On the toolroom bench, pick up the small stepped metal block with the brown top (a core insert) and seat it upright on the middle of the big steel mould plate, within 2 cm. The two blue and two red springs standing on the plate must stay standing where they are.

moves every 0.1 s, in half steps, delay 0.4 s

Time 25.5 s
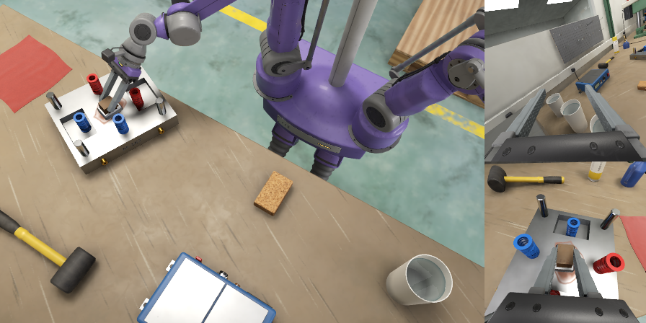C564 R412735405449571452432500573030e532641440 L624674277407507464468532589080e619645377

hold
hold
hold
hold
hold
R502488501
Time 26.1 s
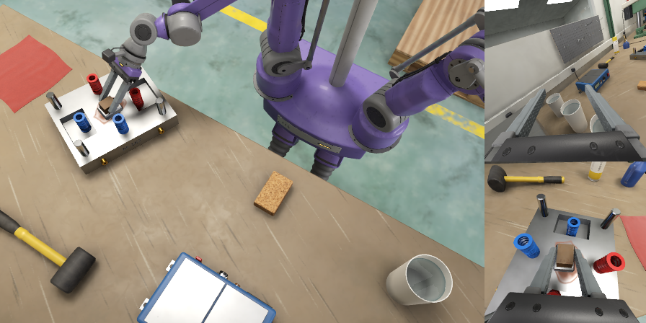C564 R412736405449571452432500573043e532641440 L625675277407507464468532589080e619645377

R503468503
R507448506
R511432507
R512422510
R511420511
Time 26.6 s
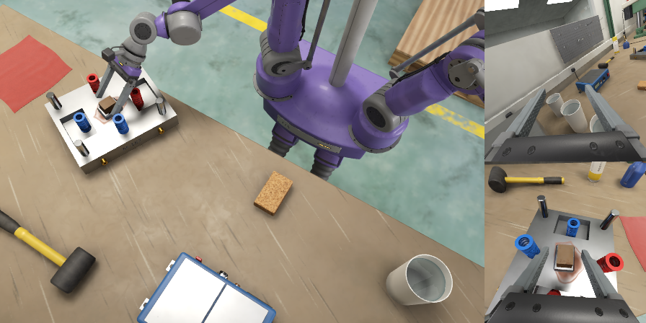C564 R412734406449571452432500573066e533641440 L624674277407507464468532589080e619645377

R511426511
R511434511
R508454508
R503480503
hold
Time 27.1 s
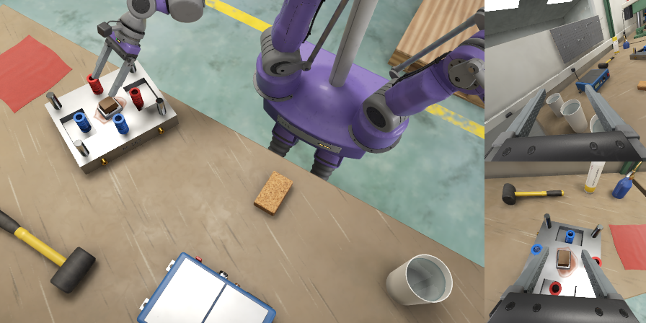C564 R415714408449571452432500573066e546641441 L625674277407507464468532589080e619645377

hold
hold
hold
hold
hold
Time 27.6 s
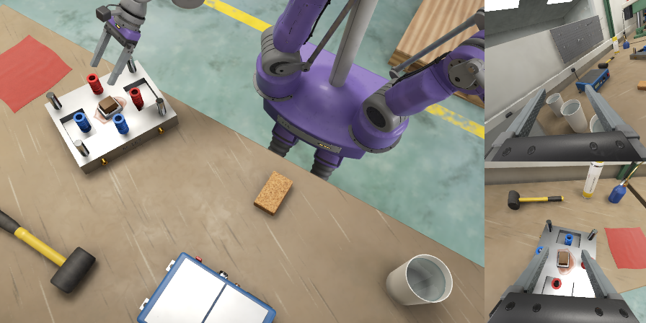C564 R417706410449571452432500573066e551642441 L624674277407507464468532589080e619645377

hold
hold
hold
hold
hold
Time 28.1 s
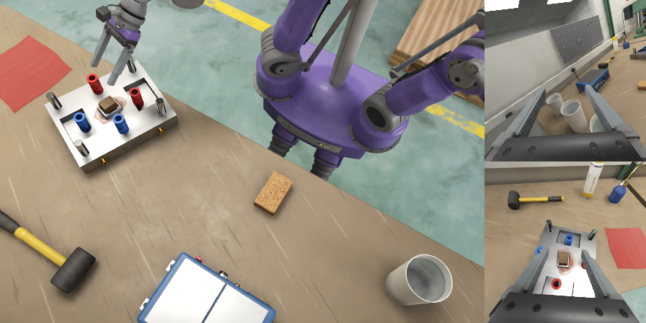C564 R417706409449571452432500573066e551642441 L625674277407507464468532589080e619645377

done
